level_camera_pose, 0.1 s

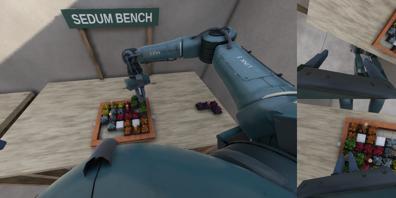R -34 383 347, 19 93 -31, -86 0 -51, 13. L -435 262 61, 0 100 0, 94 0 34, 110. Base. Head -20 48. Camera 1357, 0 74 67, 100 0 0
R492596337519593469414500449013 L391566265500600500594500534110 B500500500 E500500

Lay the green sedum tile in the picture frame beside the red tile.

R491598337519593469415500447000 L391565265
